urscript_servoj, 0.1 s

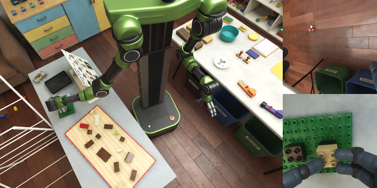R joints 96 30 55 -41 -81 -93, -50 -782 829, -2 -1 -100, 100 5 -2, 14, tips 0 -17 129, 12 15 131, -12 15 131. L joints 3 -24 126 0 -109 0, 369 236 873, 55 3 -84, -83 -5 -55, 126, tips 0 75 145, 12 -74 147, -12 -73 147. Torso joints 680. Base. Camera 709 -360 2107, -46 13 -88, 34 94 -3
servoj([1.6693, 0.5275, 0.9590, -0.7218, -1.4089, -1.6198]) # right
rq_move(226) # right
set_thumb([0.000, -0.017, 0.129]) # right
set_index([0.012, 0.015, 0.131]) # right
set_middle([-0.012, 0.015, 0.131]) # right
servoj([0.0547, -0.4167, 2.1982, 0.0007, -1.8975, -0.0003]) # left
rq_move(0) # left
set_thumb([0.000, 0.075, 0.145]) # left
set_index([0.012, -0.074, 0.147]) # left
set_middle([-0.012, -0.073, 0.147]) # left
set_torso([0.680])
set_base([0.000, 0.000, 0.0000])

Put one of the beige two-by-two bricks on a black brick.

servoj([1.6691, 0.5383, 0.9094, -0.7248, -1.3828, -1.5955]) # right
rq_move(255) # right
set_thumb([0.000, 0.004, 0.114]) # right
set_index([0.012, -0.001, 0.122]) # right
set_middle([-0.012, -0.001, 0.122]) # right
servoj([0.0484, -0.4169, 2.2004, 0.0000, -1.8994, 0.0058]) # left
set_base([0.000, 0.000, -0.0001])
